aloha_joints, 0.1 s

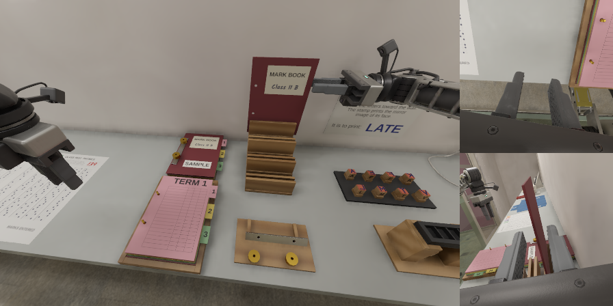R joints 95 42 -110 52 15 80 79, 575 -179 264, 4 100 0, 100 -4 0, 28. L joints 139 83 -126 127 -78 97 -150, 315 337 166, 0 0 -100, -21 -98 0, 32. Torso joints 369. Base. Head 4 42. Camera 123 6 429, 74 5 -67, 7 -100 0
[2.427, 1.454, -2.192, 2.212, -1.357, 1.699, -2.610, 0.29, 1.650, 0.732, -1.917, 0.905, 0.269, 1.399, 1.375, 0.25, 0.369, 0.000, 0.000, 0.000, 0.070, 0.732]

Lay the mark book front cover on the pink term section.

[2.428, 1.454, -2.192, 2.213, -1.357, 1.700, -2.610, 0.29, 1.645, 0.717, -1.909, 0.940, 0.268, 1.348, 1.367, 0.25, 0.369, 0.000, 0.000, 0.000, 0.069, 0.731]
